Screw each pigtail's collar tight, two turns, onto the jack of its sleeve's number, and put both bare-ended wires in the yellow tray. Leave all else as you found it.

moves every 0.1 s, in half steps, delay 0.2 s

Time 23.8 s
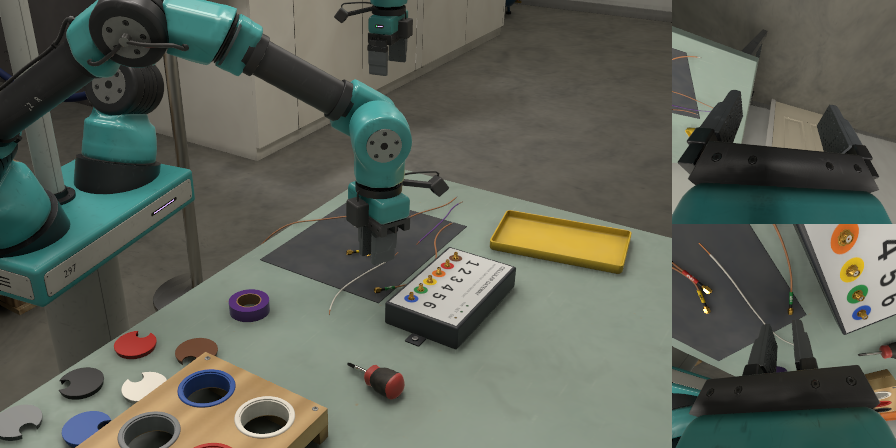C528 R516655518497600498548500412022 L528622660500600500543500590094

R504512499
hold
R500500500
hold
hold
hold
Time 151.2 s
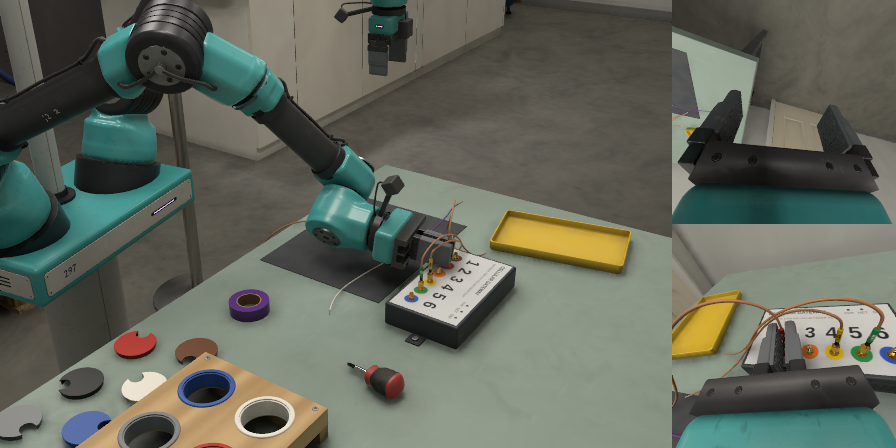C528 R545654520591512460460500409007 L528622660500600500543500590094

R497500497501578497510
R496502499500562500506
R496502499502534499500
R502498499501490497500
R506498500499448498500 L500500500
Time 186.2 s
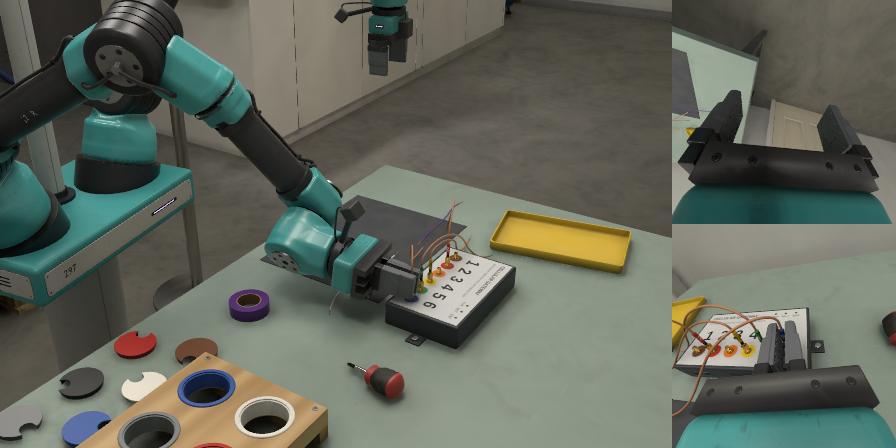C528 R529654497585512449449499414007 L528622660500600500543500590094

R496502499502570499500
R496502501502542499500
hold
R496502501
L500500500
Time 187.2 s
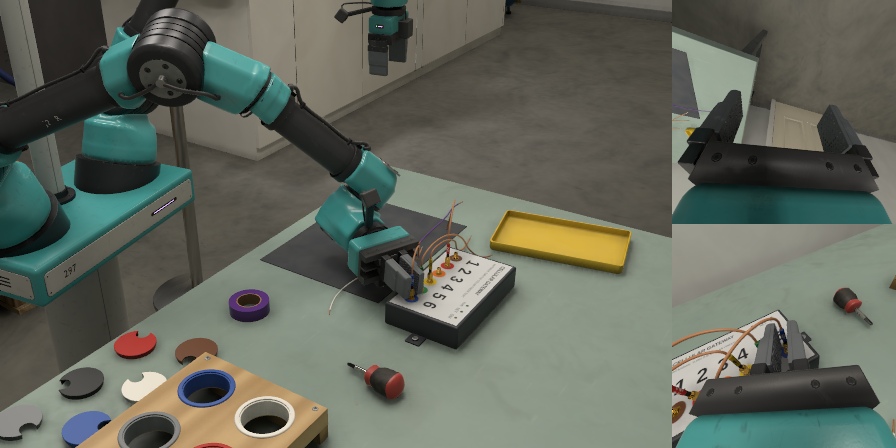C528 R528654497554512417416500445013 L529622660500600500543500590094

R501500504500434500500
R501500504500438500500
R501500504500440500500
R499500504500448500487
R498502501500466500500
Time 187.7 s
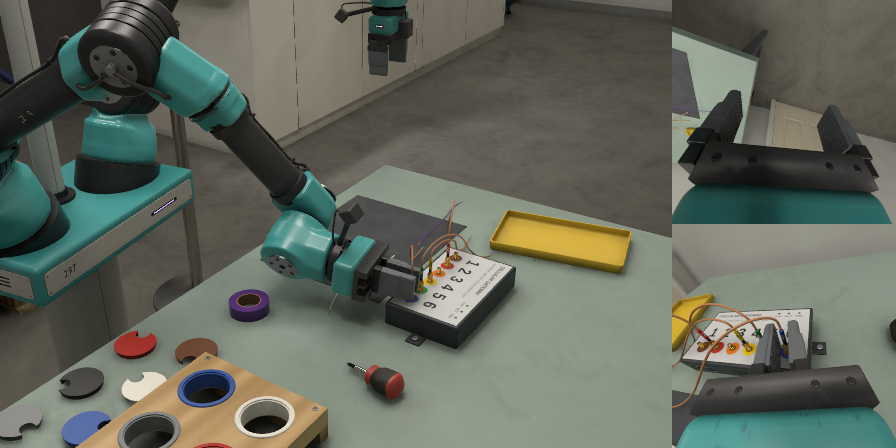C528 R529654498593512466466500406013 L528622660500600500543500590094

R500500500500490500500
R499500498500522500500
R499500498500546500500
R499500498500556500500
R499500498502560499500 L500500500
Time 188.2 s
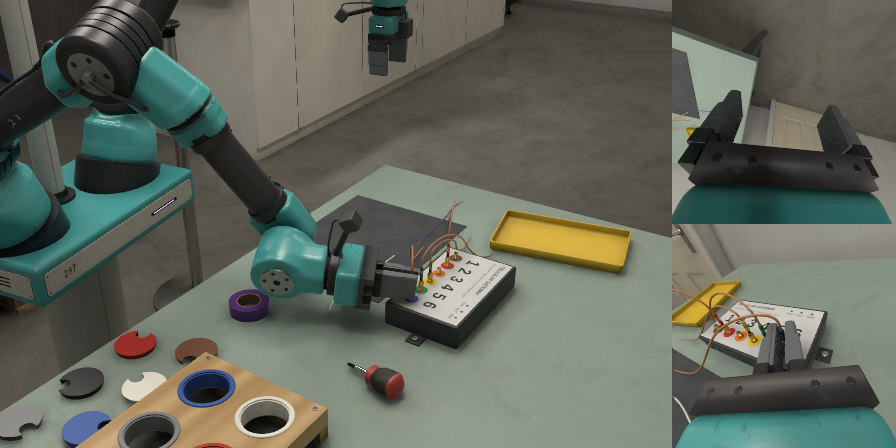C528 R529654498598512483483500401007 L528622660500600500543500590094

R497500497502564499500
R497500497502568499500
R495500498502576499500
R496502499500574500510
R494502502500546500506
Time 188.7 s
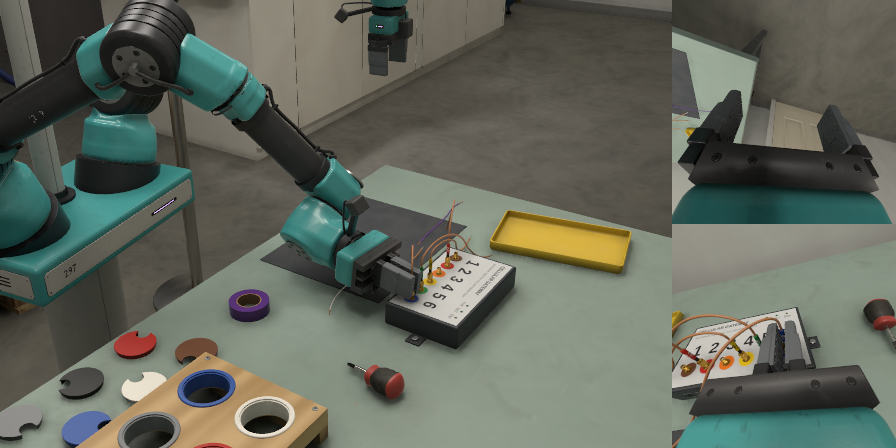C528 R528654497572512432432500427007 L528622660500600500543500590094

R499502503502508499500
R504498499501464497500
R506500500499432498500 L500500500
R503498503500424500500
R502500506500428500500
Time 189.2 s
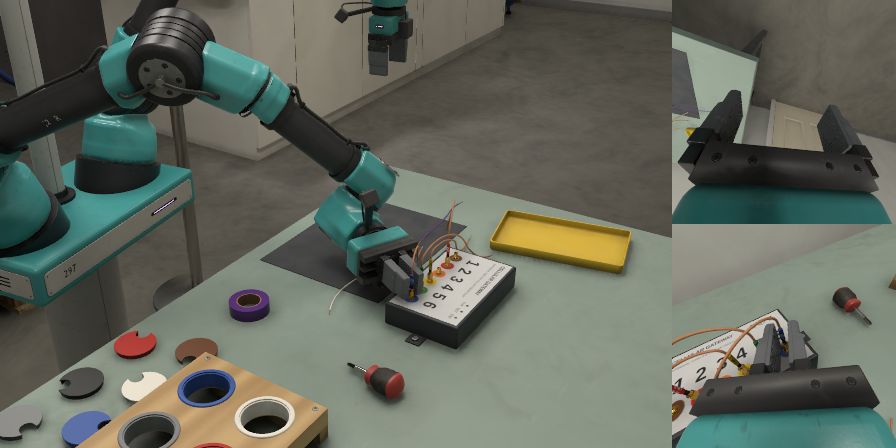C528 R528654497549512414413500451013 L529622660500600500543500590094

R502500506500432500500
R501500504500436500500
R501500502500440500500
R501500502500448500487
R499502503500466500500
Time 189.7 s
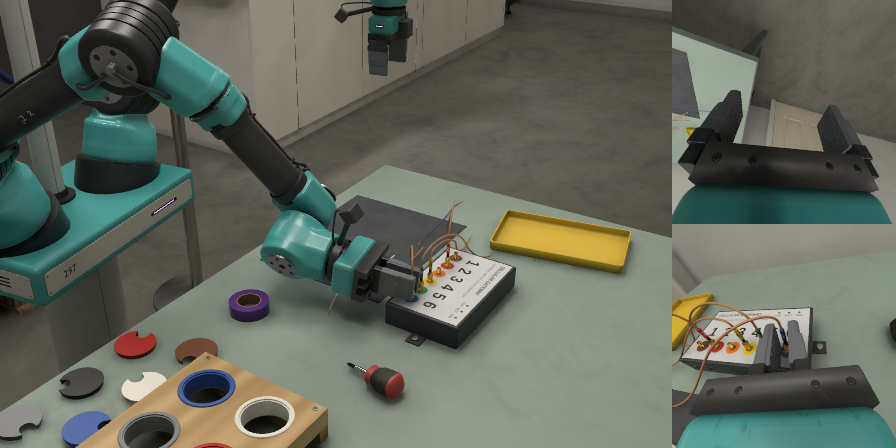C528 R529654498593512466466500406013 L528622660500600500543500590094

R499500503500490500500
R500500500500520500500
R499500498500546500500
R499500498500556500500
R499500498502560499500 L500500500
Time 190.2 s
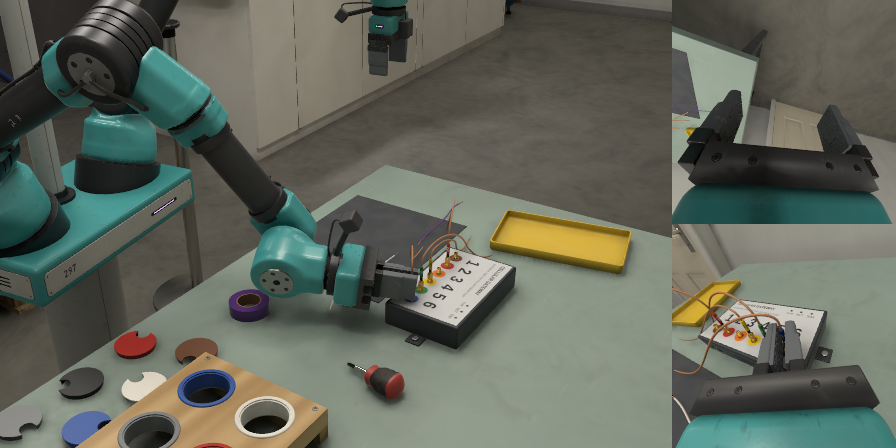C528 R529654498598512483483500401007 L528622660500600500543500590094

R497500497501564497500
R497500497501570497500
R497500497502576499500
R496500499502572499510
R496502501500548500506
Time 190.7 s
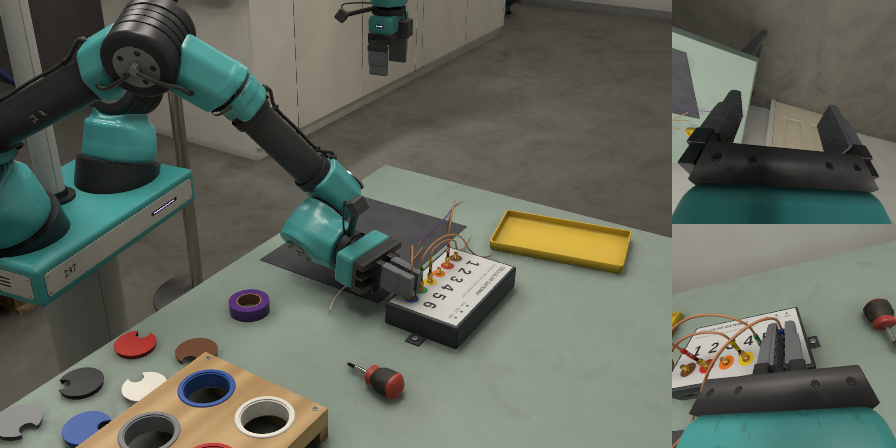C528 R528654497577512437436499423007 L528622660500600500543500590094

R499502503500508500500
R502498499499464498500
R504498501499432498500 L500500500
R505500502500424500500
R503500503500428500500
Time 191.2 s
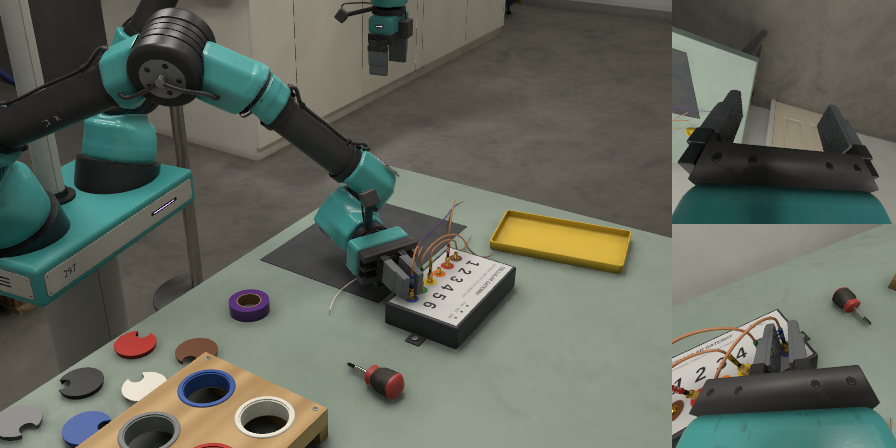C528 R528654497549512413413500451013 L528622660500600500543500590094

R502500506500434500500
R502500506500436500500
R501500504500438500500
R501500502500444500500
R499502503500464500500
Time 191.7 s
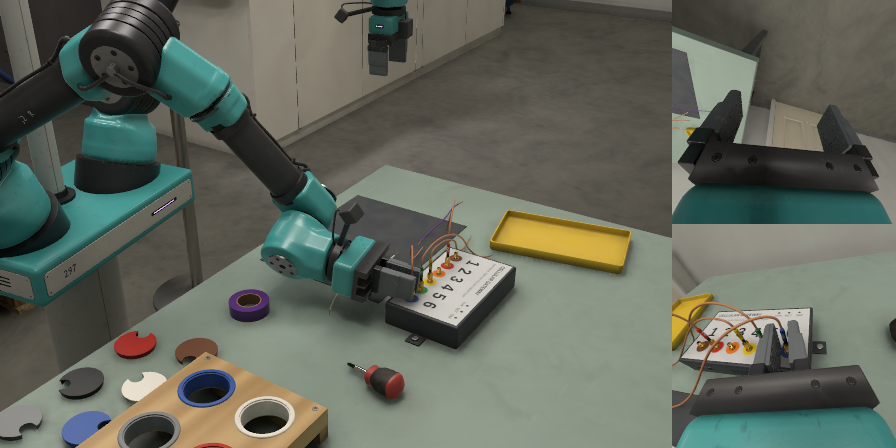C528 R529654498591512461460500408013 L528622660500600500543500590094

hold
hold
hold
L500500500
R502500499500504500487
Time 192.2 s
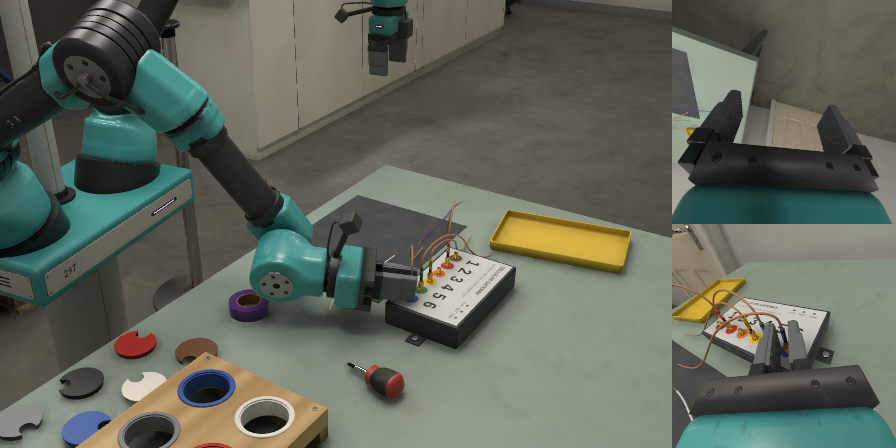C528 R529654498599512492492500400013 L528622660500600500543500590094

R501498497500524500500
R499498498500544500500
R499500498500556500500
R499500498502560499500
R497500497502564499500 L500500500
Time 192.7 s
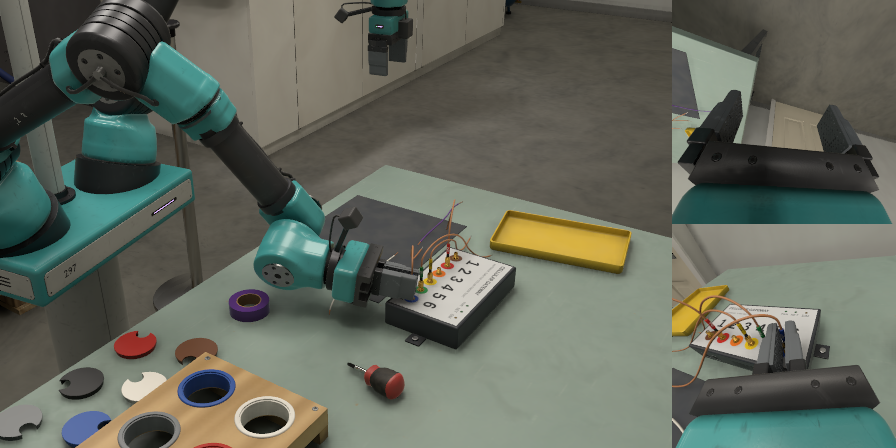C528 R529654498595512471470499404007 L528622660500600500543500590094

R497500497502568499500
R495500498502574499500
R495500498502576499510
R494500502502552499506
R497500503500516500500
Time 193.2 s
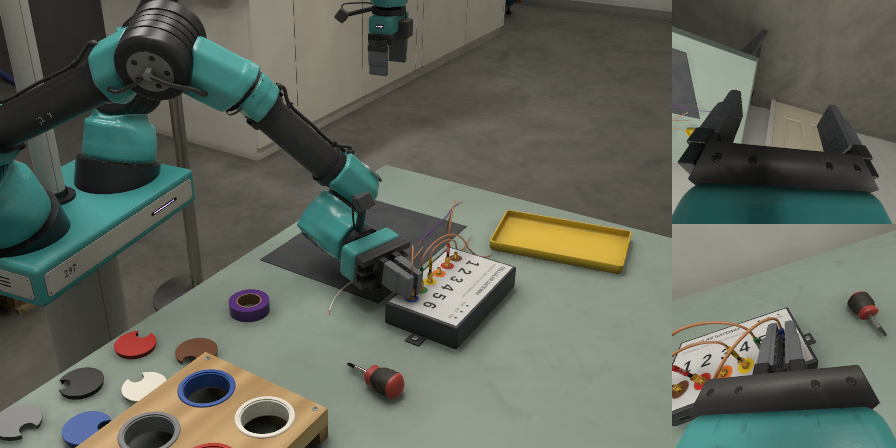C528 R528654497558512419419500442007 L528622660500600500543500590094

R503498501499472498500
R506500498499436498500 L500500500
R504500501500424500500
R503502503500426500500
R502500506500432500500
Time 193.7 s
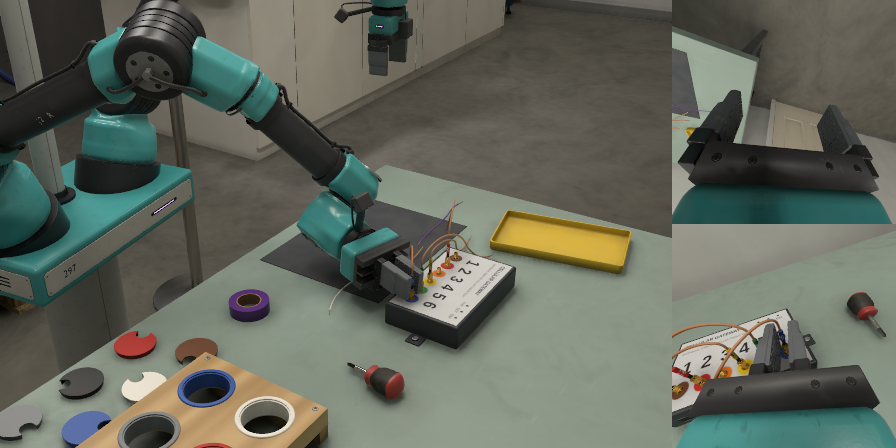C528 R528654496569512428428500431013 L528622660500600500543500590094

R502500506500438500500 L500500500
R501500504500438500500
R499500503500444500487
R497502503500462500500
hold
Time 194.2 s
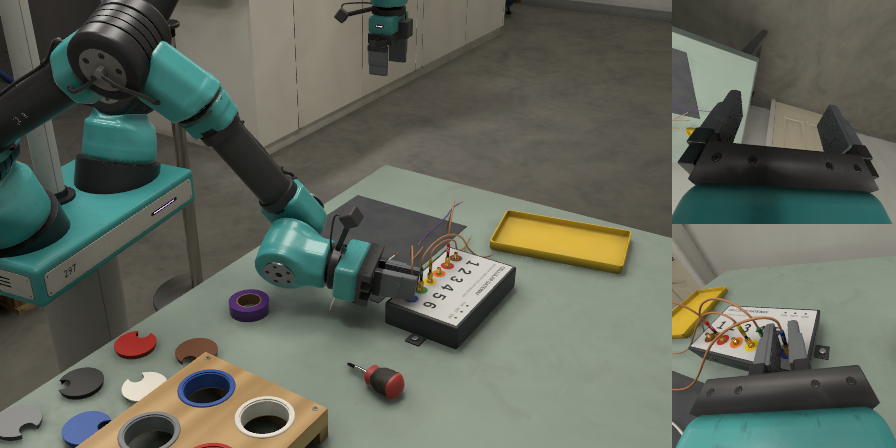C528 R529654498597512479479500402012 L528622660500600500543500590094

R500500500500514500500
R499502498500542500500
R499502498500556500500
R497502499502558499500 L500500500
R497502497502562499500
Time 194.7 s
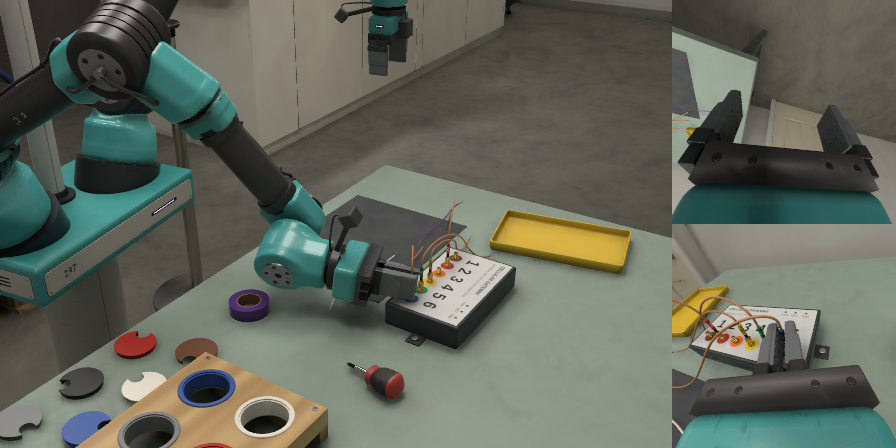C528 R529654498596512475475499403007 L528622660500600500543500590094

R497502497502566499500
R495502498502574499500
R493502498502576499510
R494502502502552499506
R497502503502516499500
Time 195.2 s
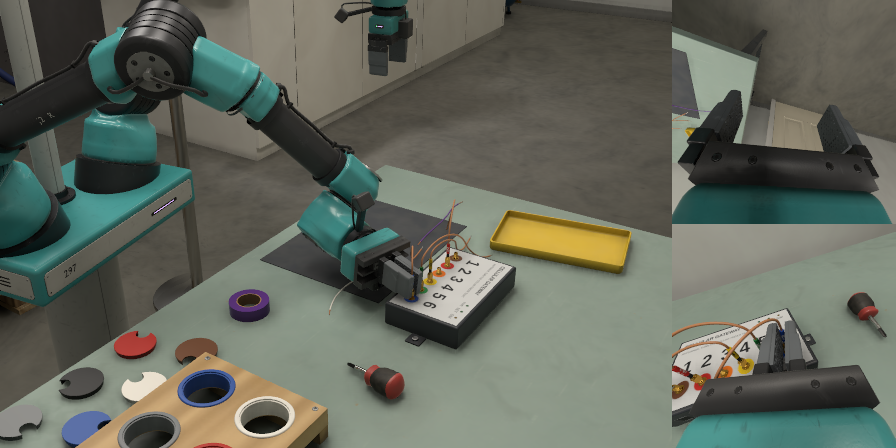C528 R528654497563511424423499436007 L528622660500600500543500590094

R503498501500472500500
R506500500500436500500 L500500500
R504498501500424500500
R503500503500428500500
R502500506502432499500
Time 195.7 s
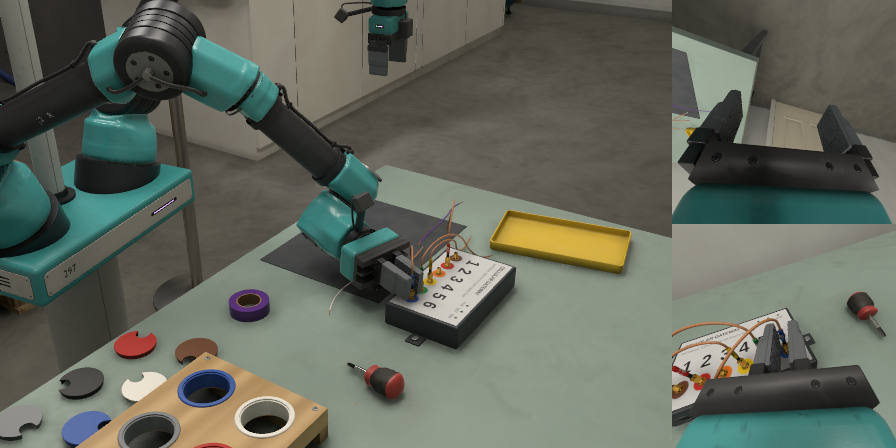C528 R528654497569512428428500431013 L528622660500600500543500590094

R501502504502434499500
R501500504500440500500 L500500500
R501500504500444500487
R499502504500462500500
hold
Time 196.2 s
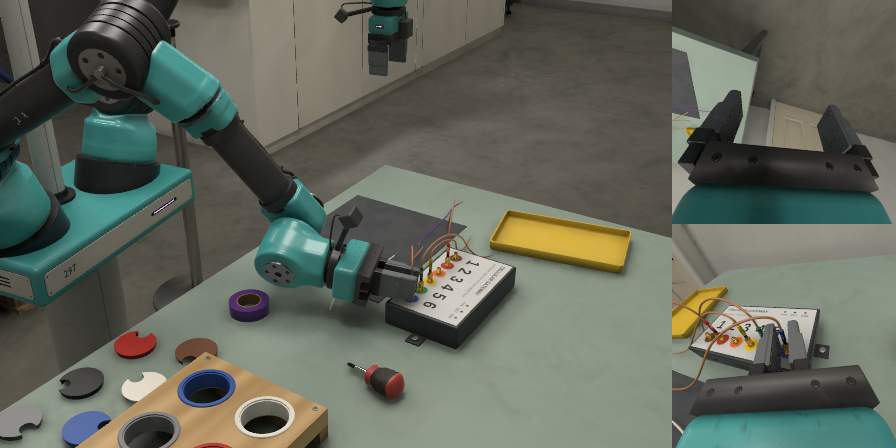C528 R529654498597512479478500402013 L528622660500600500543500590094

R498500501499514498500
R499500498500538500500
R497500499500552500500
R497500499500556500500 L500500500
R497500499502560499500
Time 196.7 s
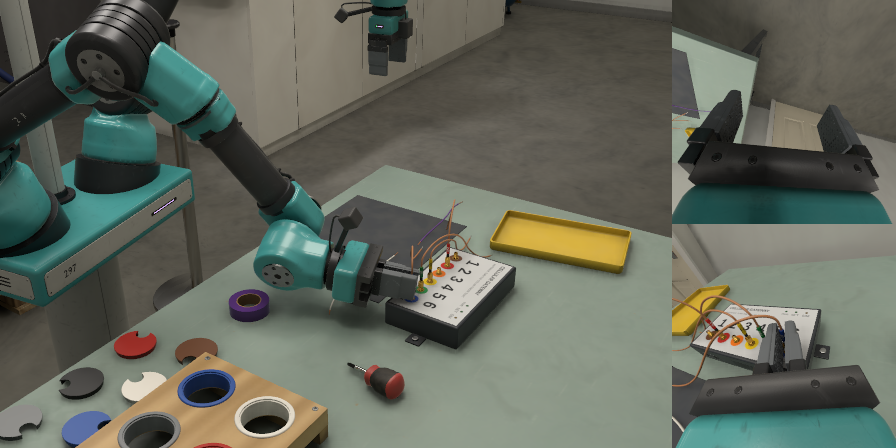C528 R529654498595512471471500404007 L528622660500600500543500590094

R497500499502560499500
R496500501502538499500
hold
hold
R498500501 L500500500
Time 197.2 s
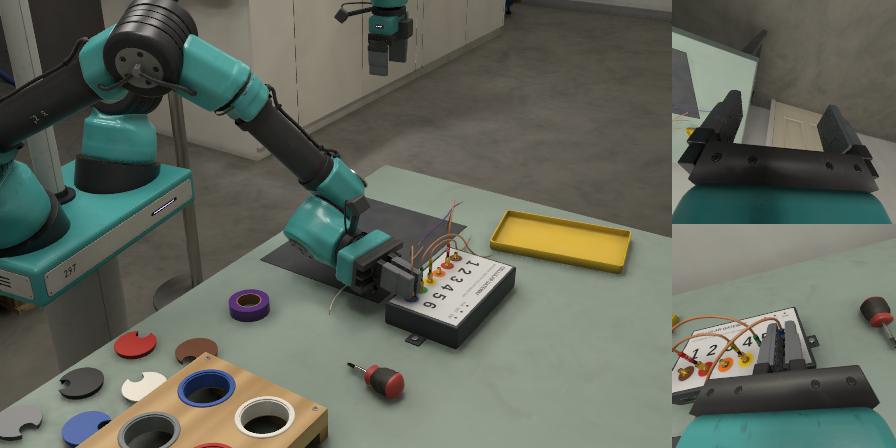C528 R528654497574512434433500426007 L528622660500600500543500590094

R498500501500504500500
R496502501500510500500
R496502501500518500500
R496502501501522502500
R496502501503522501500
R496502501502520499500
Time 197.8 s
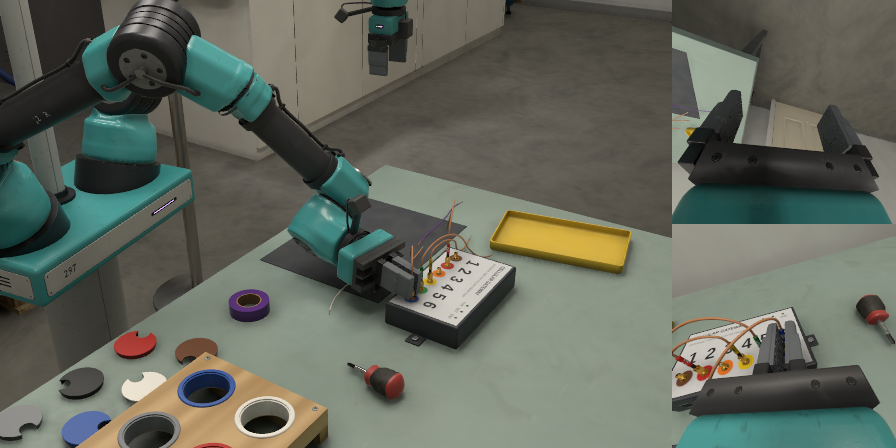C528 R528654497569512429428500430007 L528622660500600500543500590094

R496502501500522500500
R496502501500522500500
R496502501500522500500
R496502501501522502500
R496502501501520502500
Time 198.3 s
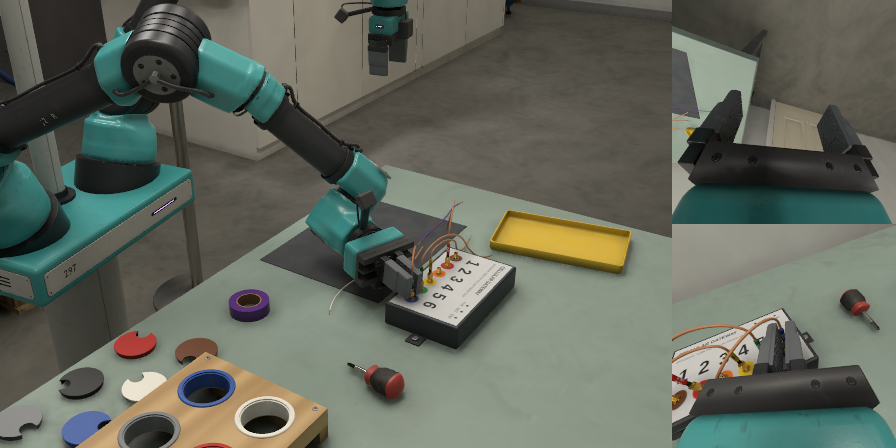C528 R528654497555512417417500445008 L528622660500600500543500590094

R496502501500514500500
hold
hold
R500500500500500500500
hold
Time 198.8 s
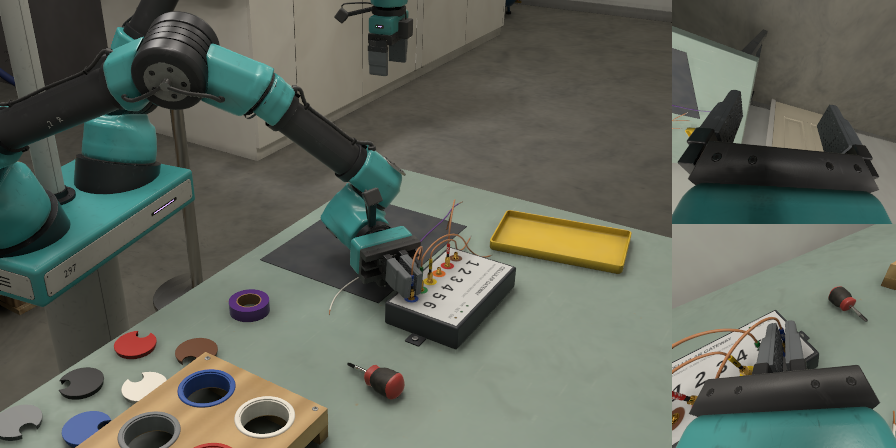C528 R528654497544511411410500456008 L528622660500600500543500590094

hold
hold
R500500500500500500510
R500500500500500500506
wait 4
R483494519502498506500 L502502476494488502460
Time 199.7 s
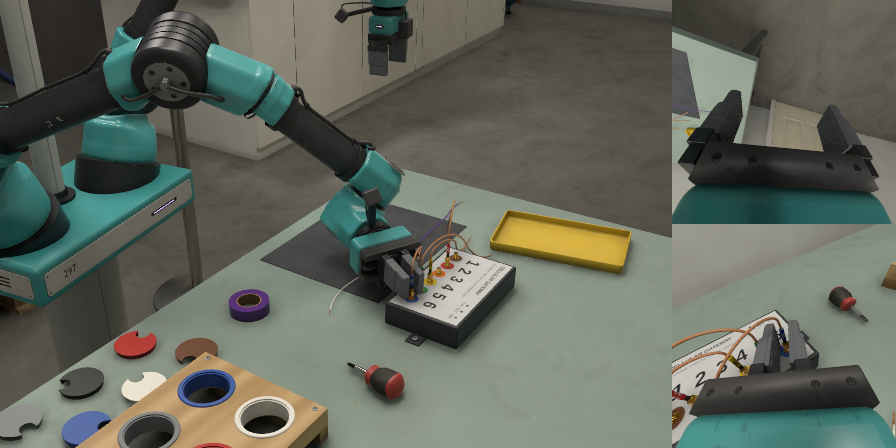C528 R528654497544512411410500456014 L528622660500600500543500590094

R465486533501492510500 L507506447489474506460
R438470511501486510500 L511512418487464511460
R415460477501486510500 L517518397484454514460
R405456447503490508500 L517522386483450517460
R407460433 L518524388483452519460
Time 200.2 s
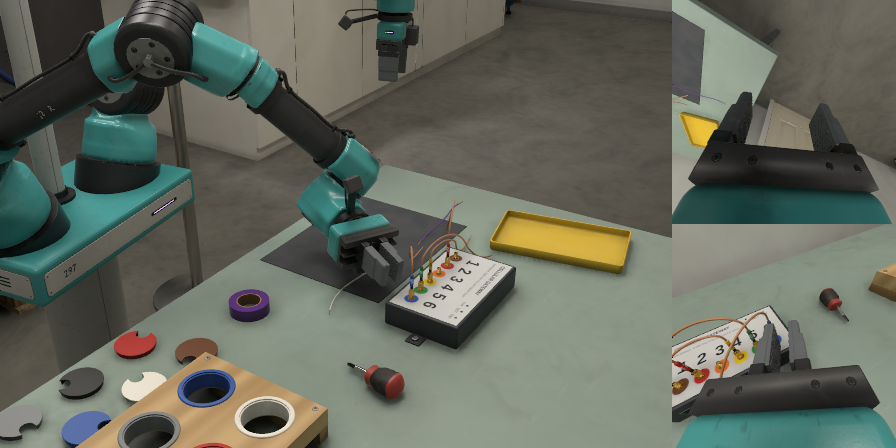C528 R518649499549515414414495450014 L530624646495600491522509597067

R410464424503500501500 L518526390484452521464
R413468420503502501500 L519528392485452524500
R411470415503504501500 L520532387486452526500
R414474418502506499500 L521534391486452526500
R413474416501508497500 L521536391488452527500
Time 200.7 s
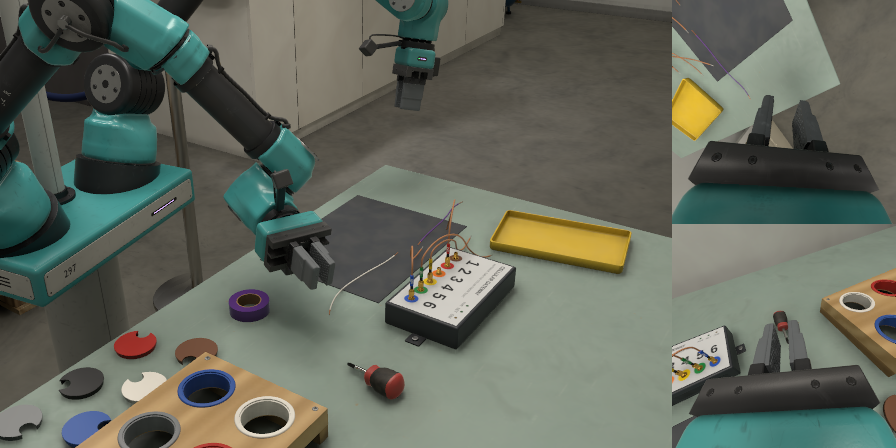C528 R493639480551519416415493447014 L536632616484595472474523594022

R414474413501508497500 L522538395489452529500
R414476412501510497500 L523544397489452534500
R414480413501510497500 L522548401489454534500
R414480412499510496500 L521554410491456535500
R414480413499510496500 L519554428494460532500
